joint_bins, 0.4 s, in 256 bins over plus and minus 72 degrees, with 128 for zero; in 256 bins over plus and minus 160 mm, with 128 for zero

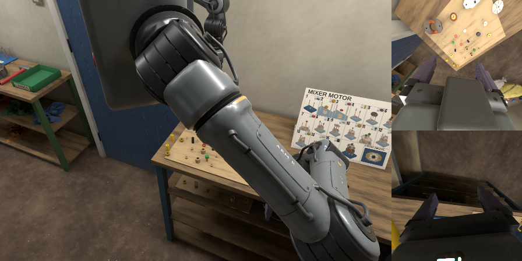R joints 41 48 -77 102 -69 -35 64, 344 -238 233, 0 0 -100, -94 35 0, 94. L joints 77 80 -100 124 -71 -15 131, 318 388 384, 0 0 -100, 0 -100 0, 94. Torso joints 768. Base. Camera -37 -627 995, 19 73 -66, 96 -27 -1

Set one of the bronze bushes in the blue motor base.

128 128 128 128 128 128 128 255 128 128 128 128 128 128 128 255 128 142 136 149
